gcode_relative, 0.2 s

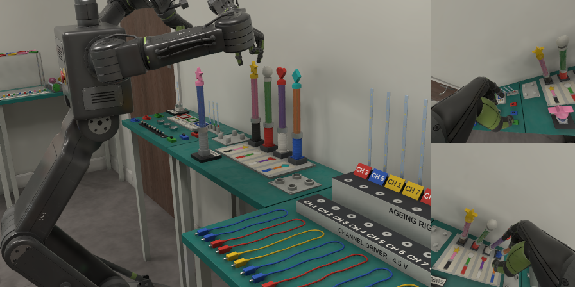R 523 -11 1097, 1 10 -100, 100 0 1, 32, tips 15 14 124, 15 79 125, 6 44 74, -10 41 66, -21 39 60. L 376 206 1119, 0 0 -100, -87 -50 0, 28, tips 15 -17 125, 15 -77 126, 6 -44 74, -10 -40 66, -21 -39 60. Base. Camera -184 -1518 1352, 34 89 -31, 93 -37 -6

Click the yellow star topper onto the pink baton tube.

T1 G91 G1 X-27.4 Y-46.2 Z-8.8 A-1.4 B0.1 C-0.4 S32.1
T2 G91 G1 X-0.1 Y0.3 Z0.0 A0.0 B0.0 C0.0 S28.9
